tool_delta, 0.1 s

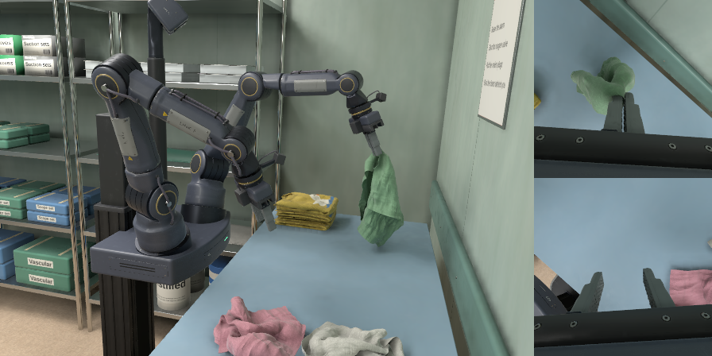R 8 375 1069, 31 92 26, 48 8 -87, 51. L 344 235 1341, 43 90 -5, 30 -19 -93, 2. Base. Camera 1409, 1 24 97, 100 -3 0

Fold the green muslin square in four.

R495502502501506497500 L488511472495500508503
